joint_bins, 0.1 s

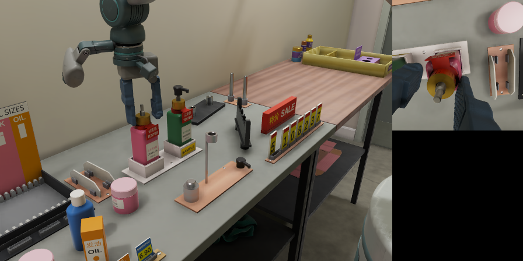R joints -5 48 77 0 54 27, 691 55 150, 1 0 -100, 38 93 0, 46. Torso joints 268. Camera 79 508 474, 61 -66 -43, -74 -67 -1

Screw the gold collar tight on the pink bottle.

128 126 131 128 126 91 131 128
